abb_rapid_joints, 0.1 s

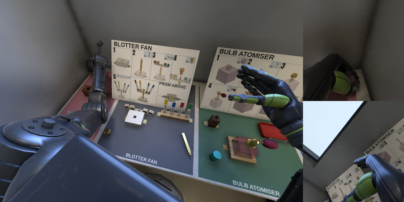R joints 17 15 -4 139 -125 61 -105, 411 -45 328, 9 100 -4, 99 -8 8, 96, tips 15 -12 123, 21 106 124, 4 106 125, -13 107 122, -28 104 102. L joints 34 26 29 61 -30 -60 95, 526 698 33, 58 27 -77, 40 -92 -2, 3, tips 16 -34 124, 16 -59 126, 7 -44 68, -10 -41 61, -21 -40 55. Torso joints 415. Base. Camera 88 39 557, 54 30 -79, 49 -87 0
T_ROB_R: MoveAbsJ [16.9,15.5,-4.3,138.8,-125.3,61.2,-104.6], vmax, fine, tool0;
T_ROB_R: g_MoveTo 96.0;
T_ROB_R: Set_thumb [14.9,-12.0,123.1];
T_ROB_R: Set_index [21.1,105.7,124.2];
T_ROB_R: Set_middle [3.9,106.3,125.3];
T_ROB_R: Set_ring [-12.6,106.7,121.6];
T_ROB_R: Set_little [-28.2,104.4,102.2];
T_ROB_L: MoveAbsJ [34.0,26.0,28.8,60.7,-30.2,-59.9,95.4], vmax, fine, tool0;
T_ROB_L: g_MoveTo 2.8;
T_ROB_L: Set_thumb [15.8,-33.6,124.3];
T_ROB_L: Set_index [16.3,-59.0,125.6];
T_ROB_L: Set_middle [6.6,-43.8,68.4];
T_ROB_L: Set_ring [-9.6,-40.8,60.6];
T_ROB_L: Set_little [-21.1,-40.4,54.7];
Set_torso [414.7];
Set_base [0.0,0.0,0.0];

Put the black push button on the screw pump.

T_ROB_R: MoveAbsJ [16.9,15.5,-4.3,138.8,-125.4,61.2,-104.5], vmax, fine, tool0;
T_ROB_L: MoveAbsJ [29.6,25.7,30.5,71.2,-22.6,-63.3,86.2], vmax, fine, tool0;
T_ROB_L: g_MoveTo 0.0;
T_ROB_L: Set_thumb [15.4,-38.0,123.1];
T_ROB_L: Set_index [16.4,-54.8,124.2];
T_ROB_L: Set_middle [6.5,-43.7,68.5];
T_ROB_L: Set_ring [-9.7,-40.6,60.9];
T_ROB_L: Set_little [-20.8,-39.8,54.9];
Set_base [0.1,0.0,0.0];
